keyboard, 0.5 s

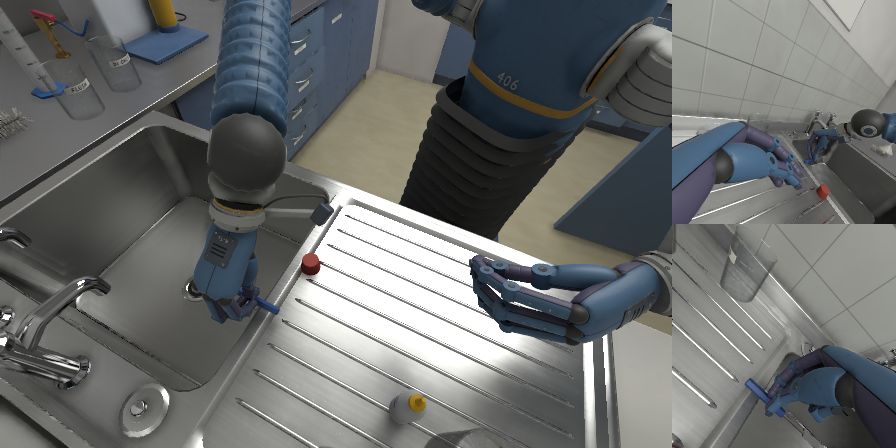R -110 451 190, 3 100 9, -43 9 -90, 3, tips 14 33 144, 23 50 142, 6 51 143, -9 35 58. L 194 312 174, -73 42 54, 59 0 80, 0, tips 15 -36 144, 23 -46 142, 6 -45 142, -10 -51 137. Camera 748, 4 80 59, 100 -5 0

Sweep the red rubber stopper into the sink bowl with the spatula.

R> d36 f17 s16 x3 thumb 2 0 0 ring 0 1 -1
